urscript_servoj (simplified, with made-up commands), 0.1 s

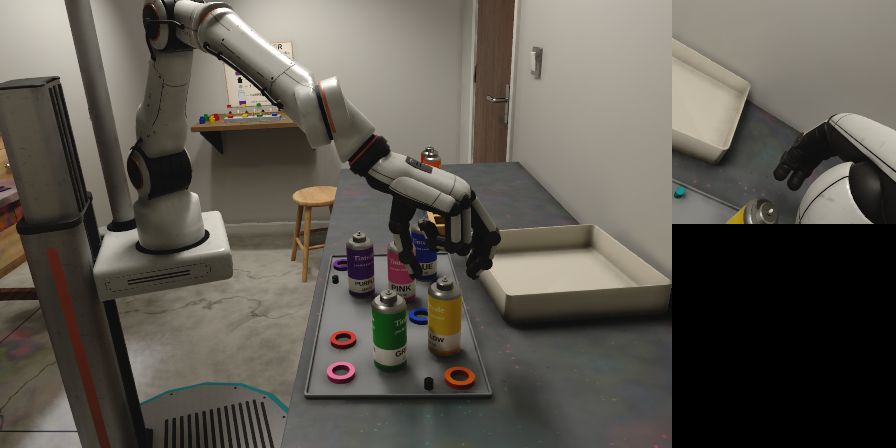R joints 63 25 90 34 40 -75, 480 -570 157, 11 -6 -99, 87 -47 13, 65, tips 21 23 177, 33 110 178, 9 110 178, -14 57 94, -30 56 85. Torso joints 481. Base. Camera 142 -1244 517, 23 90 -36, 96 -27 -6
servoj([1.0924, 0.4356, 1.5647, 0.5857, 0.7006, -1.3016])
rq_move(133)
set_thumb([0.021, 0.023, 0.177])
set_index([0.033, 0.110, 0.178])
set_middle([0.009, 0.110, 0.178])
set_ring([-0.014, 0.057, 0.094])
set_little([-0.030, 0.056, 0.085])
set_torso([0.481])
set_base([0.000, 0.000, 0.0000])

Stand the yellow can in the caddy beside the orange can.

servoj([1.0912, 0.4608, 1.6017, 0.6689, 0.6471, -1.3683])
rq_move(132)
set_ring([-0.014, 0.057, 0.093])
